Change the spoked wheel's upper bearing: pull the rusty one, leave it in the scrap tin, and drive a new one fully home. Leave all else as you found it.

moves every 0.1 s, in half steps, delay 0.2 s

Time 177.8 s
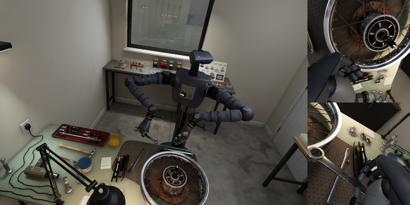C533 R508747501500600501453501412006t518532606i518561609m506545563r490543555l478542551e467670576 L563713458417520448481402493032t515477624i521429626m504430625r487430622l473428609e669654473

R455560542500472500500e492504553
R460560539500474500500
R470560529499480498500
R478562522499486498500
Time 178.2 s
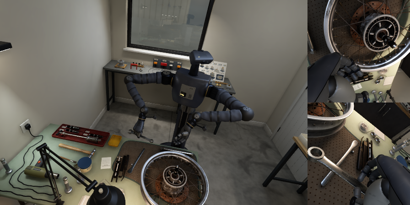C533 R498761511499600501474500404006t518532606i518561609m506545563r490543555l478542551e464672591 L563713458417520448481402493032t515477624i521429626m504430625r487430622l473428609e669654473

R487562511500492500500t499506497
R495562504
R500558500
R503548501e510530484
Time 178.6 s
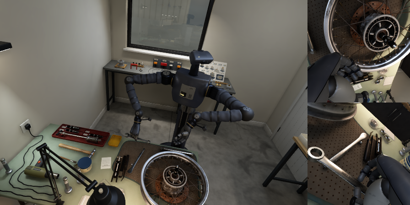C533 R492775516500600500485500401006t518532606i518561609m506545563r490543555l478542551e464677595 L563713458417520448481402493032t515477624i521429626m504430625r487430622l473428609e669654473

R503534501
R500520500
R500508500
hold
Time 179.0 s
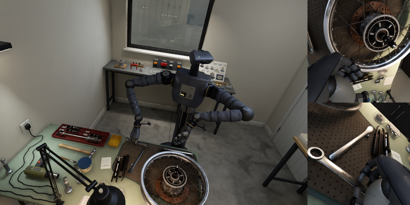C533 R492786516500600501485501401006t518532606i518561609m506545563r490543555l478542551e466684591 L563713458417520448481402493032t515477624i521429626m504430625r487430622l473428609e669654473

R500498500
hold
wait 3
R500496500
hold
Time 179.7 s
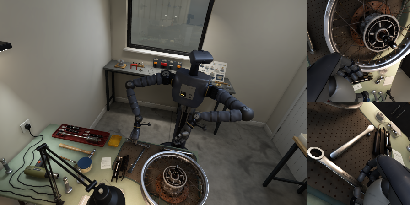C533 R492787516500600500485500401006t518532606i518561609m506545563r490543555l478542551e466685591 L563713458417520448481402493032t515477624i521429626m504430625r487430622l473428609e669654473

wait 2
R500500500
R500502500
R500506500
R500508500
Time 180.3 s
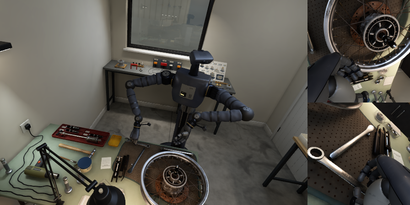C533 R492787516500600500485500401006t518532606i518561609m506545563r490543555l478542551e466684591 L563713458417520448481402493032t515477624i521429626m504430625r487430622l473428609e669654473

R502510499
R503512501t499506498i503487491
R501512502
R500510500
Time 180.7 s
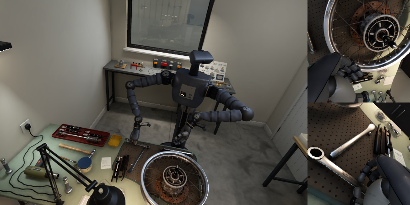C533 R492789515500600500485500401006t518532606i518561609m506545563r490543555l478542551e467686591 L563713458417520448481402493032t515477624i521429626m504430625r487430622l473428609e669654473

R500506500
R500504500t500506496i498491494
Rt500502499i499497499
Rt500499500i500501501
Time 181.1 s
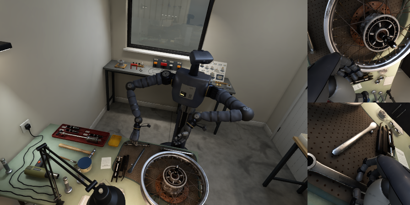C533 R492791516500600500485500401007t517530608i523559608m506545563r490543555l478542551e467688591 L563713458417520448481402493032t515477624i521429626m504430625r487430622l473428609e669654473

Rt501498500i501502501 L500500500
Rt501496501i501504500
R501502502t500495501i501505500
Rt499493499i498510499m500499505r500498504l500498504
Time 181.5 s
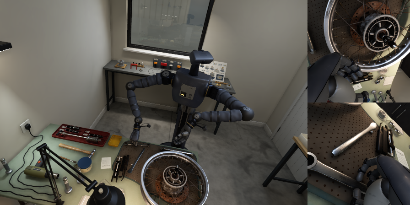C533 R492791515500600500485500401008t517530608i522560609m506545563r490543555l478542551e467688590 L563713458417520448481402493032t515477624i521429626m504430625r487430622l473428609e669654473

Rt499496498i496507499m500499506l500499503
Rt500499498m500500506r500498507l501498506
Rm500500506r500500504l501499503
Ri498500500m500500505r500500503
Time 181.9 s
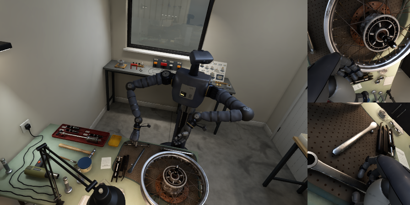C533 R492792516500600500485500401019t517523607i521569608m506544567r490541558l478540553e468688591 L563713458417520448481402493032t515477624i521429626m504430625r487430622l473428609e669654473

Rm500499504r500500502l500500502
R500498500r500500502
R500490500m500500501r500500502
R500478500r500500502l501500502
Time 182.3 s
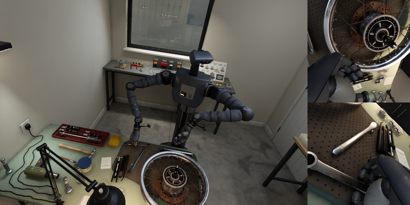C533 R492792516500600500485500401019t517524607i518570608m506544572r490541563l478539556e468688591 L563713458417520448481402493032t515477624i521429626m504430625r487430622l473428609e669654473

R500458500
R500438500r500499501
R500424500e485446513
R502416499e486442515
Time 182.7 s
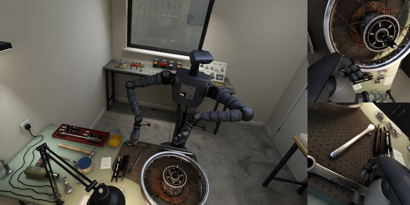C533 R492787515500600500485500401018t517524607i517570608m506544574r490541565l479539559e466684592 L563713458417520448481402493032t515477624i521429626m504430625r487430622l473428609e669654473

R502422499e489450518
R500434500e492460521
R500452500e496472514
R500470500
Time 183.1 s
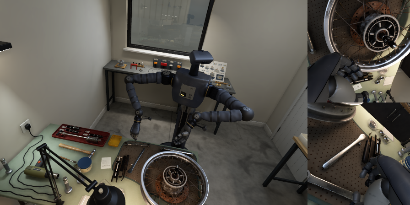C533 R492769515500600500485500401018t517524607i517570608m506544574r490540566l479539559e463673596 L563713458417520448481402493032t515477624i521429626m504430625r487430622l473428609e669654473

R501488502
hold
R500500500
hold
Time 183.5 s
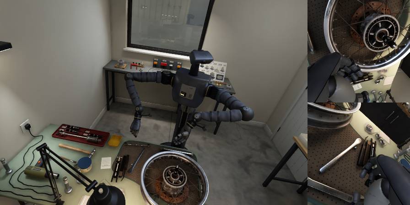C533 R492762516500600500485500401018t517524607i517570608m506544574r490540566l479539559e463669598 L563713458417520448481402493032t515477624i521429626m504430625r487430622l473428609e669654473

R502498499t499496500i499504500 L501500502501500502500t500503500i500497500m500496500r500496500l500496500
R511494494497500497500t498488505i498512506 L501500502506494506500t500508500i500492500m500491500r500491500l500491500
R523486488492500494500t498485513i498519517 L499500504513486513500t500508500
R541472482484500489500t499484517i499516516 L497498509523474524500
R554456474477502480500t502490512 L497498511535462535500
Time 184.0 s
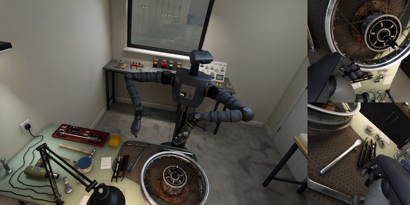C533 R494761515502600499485499401029t516517609i516578612m506544574r490540566l479539559e463669598 L563713459418519445484402489042t515481625i521425626m504424625r487424622l473422609e669654473

R566440470470510472500t501495505 L498496513544452544500
R570428468463522464500t500498501 L499496515551446551500
R556422473460534456500t500499500e505530528 L499494515556444553500
R539422479463546451500t500499500 L500492513558444554500
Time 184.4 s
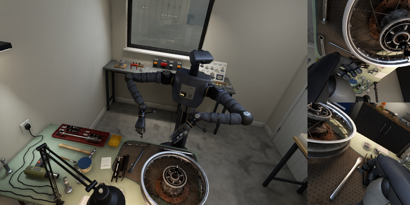C533 R507750508517596478478482404049t517504624i515591625m506544574r490540566l479539559e463672602 L563712461434516427520410462049t515485624i521422626m504421625r487421622l473419609e672663473

R519428487467558450500t499500500 L503492508560444554500
R501436497471568451500 L504492505559446552500
R485446507476576453500t499500500 L506492504559448552500
R475456515482578458500e508534472 L509492501560448554500e517546520
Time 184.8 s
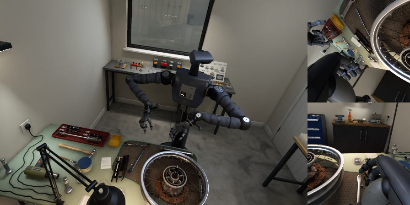C533 R515732503533576444436474427049t516503624i515591625m506544574r490540566l479539559e465679607 L564711462460531414570450449049t515485624i521421626m504421625r487421622l473419609e675676476

R471468520489572466500e506528462 L510492499560446554500e517544520
R472476518493560473500 L511492496562448553500
R479486513498544480500 L513492494560448554500
R487494511500528487500 L516492492560448554500
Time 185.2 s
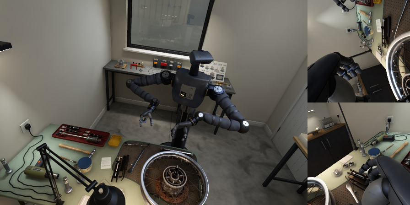C533 R509722505515559421403492475049t515503624i515591625m506544574r490540566l479539559e466687602 L566710463476558422596504473049t515485624i521421626m504421625r487421622l473419609e679686480

R494498506501514496500 L518492492558448554500
L522494489558446554500
R499500498500500500500 L523496486556446555500
L524498484554444556500
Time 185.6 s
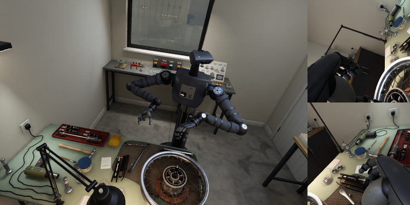C533 R506721507505558418400500493049t515503624i515591625m506544574r490540566l479539559e468690598 L570709462474579445586545523049t515485624i521421626m504421625r487421622l473419609e682697486

R500500500 L528500482552444556500e500550538
L530502484551442559500e499550540
L534504482547440558500
L539504483545438559500
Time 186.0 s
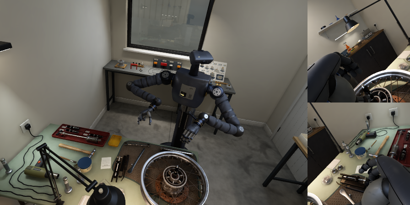C533 R506721507505558418400500493049t515503624i515591625m506544574r490540566l479539559e468690598 L576709458457583465542553574049t515485624i521421626m504421625r487421622l473419609e684708494

L541508482542438558500
L541510484538438557500
L540510487532442551500e460556551
L535508491526450542500e459542541
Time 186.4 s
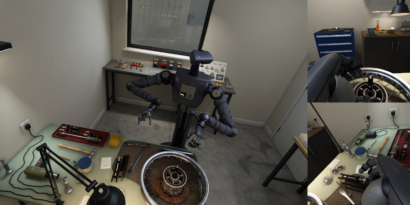C533 R506721507506558418400500493049t515503624i515591625m506544574r490540566l479539559e468690598 L584710454437570466482529594049t515485624i521421626m504421625r487421622l473419609e680721506

R500500500 L523506492518464530500e465530528
L513504496510476518500e476518516
L506502498505488509500
hold
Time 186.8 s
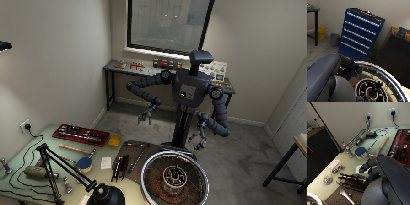C533 R506721507506558418400500493049t515503624i515591625m506544574r490540566l479539559e468690598 L591711452432558456447502585049t515485624i521421626m504421625r487421622l473419609e673731516

hold
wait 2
L498500501
R500502500
hold
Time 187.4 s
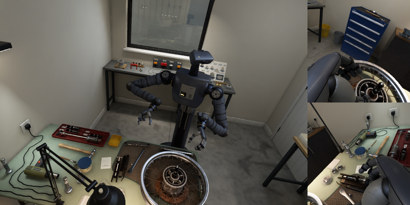C533 R506721507506558418400500493049t515503624i515591625m506544574r490540566l479539559e468690598 L591711452432557454444500583049t515485624i521421626m504421625r487421622l473419609e671732516

hold
hold
Re504510505
Re511528515
Re518542522
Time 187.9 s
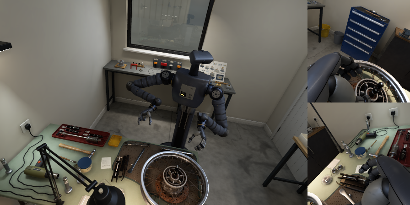C533 R506721507506558418400500493049t515503624i515591625m506544574r490540566l479539559e468690598 L591711452432557454444500583049t515485624i521421626m504421625r487421622l473419609e671732516

Re521548527
Re525550525
R502498499e529550524
Re533552523
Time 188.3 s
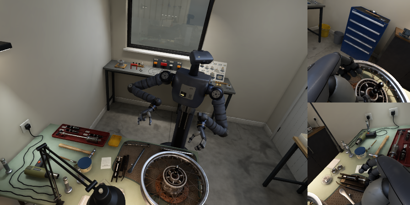C533 R506721507506558419400500493049t515503624i515591625m506544574r490540566l479539559e471699602 L591711452432557454444500583049t515485624i521421626m504421625r487421622l473419609e671732516

Re537554523 L500500500
Re544556523
Re550556523
Re556558522
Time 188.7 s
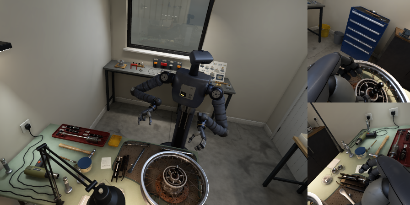C533 R506721507506558419400500493049t515503624i515591625m506544574r490540566l479539559e478710607 L591711452432557454444500583049t515485624i521421626m504421625r487421622l473419609e671732516

Re561558520
Re569558517
Re577556515
Re579552510
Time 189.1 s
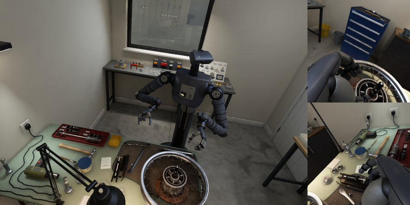C533 R506721507506558419400500493049t515503624i515591625m506544574r490540566l479539559e490723612 L591711452432557454444500583049t515485624i521421626m504421625r487421622l473419609e671732516

R500500500e554532505
Re520512502
hold
hold
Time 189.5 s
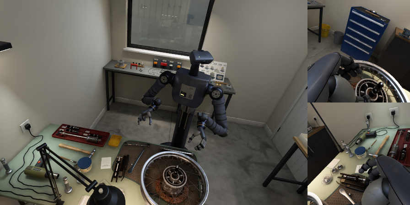C533 R506721507506558419400500493049t515503624i515591625m506544574r490540566l479539559e505733615 L591711452432557454444500583049t515485624i521421626m504421625r487421622l473419609e671732516

hold
B499500499
B495500494
B489500484
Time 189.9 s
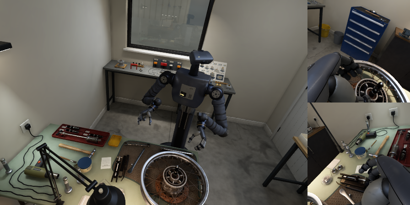C533 R506721507505558418400500493049t515503624i515591625m506544574r490540566l479539559e506733615 L591711452432557454444500583049t515485624i521421626m504421625r487421622l473419609e671732516

B481500472
R501498508 L500496506 B473501461
R501498508 L500496506 B466502451
B460502444
